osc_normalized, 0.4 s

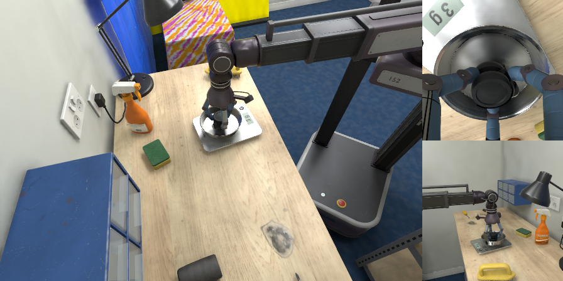R 494 -504 62, 3 -1 -100, 96 -26 3, 44, tips 0 -28 145, 26 16 145, -27 16 146. Camera 958 -187 693, -47 -38 -80, -54 84 -8

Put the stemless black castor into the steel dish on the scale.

[0.000, 0.000, 0.000, 0.000, 0.000, 0.000, 0.32, 0.000, -0.061, 0.015, 0.103, 0.039, 0.036, -0.114, 0.046, 0.041]
